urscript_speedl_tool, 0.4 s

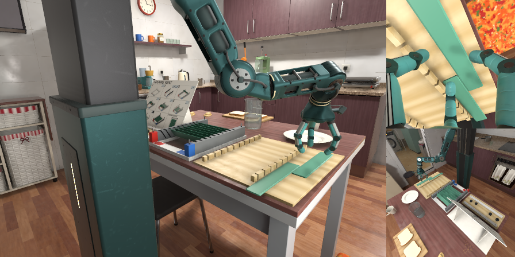R 392 257 674, 1 100 0, -30 0 -95, 69, tips 0 -46 152, 36 21 152, -35 20 152. Base. Camera 322, -1 26 97, 100 2 0

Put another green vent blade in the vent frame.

speedl(in_tool([0.000, 0.003, 0.019, 0.00, -0.01, 0.02]), a=5)
rq_move(133)
set_thumb([0.000, 0.000, 0.000])
set_index([0.000, 0.000, 0.000])
set_middle([0.000, 0.000, 0.000])
set_base([0.000, 0.000, 0.000])
